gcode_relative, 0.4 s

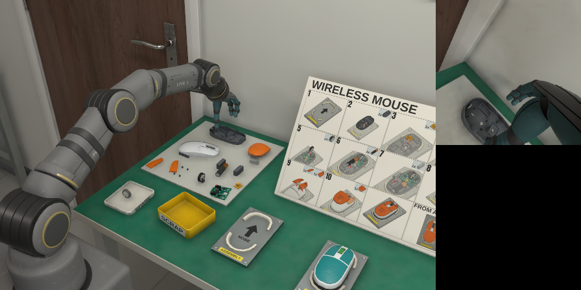R 717 32 66, -1 0 -100, 100 -1 -1, 71, tips 13 -3 104, 18 81 105, 3 81 105. Base. Camera -257 -627 756, 68 48 -55, 56 -83 -2

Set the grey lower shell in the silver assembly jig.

G91 G1 X-0.2 Y-0.3 Z0.4
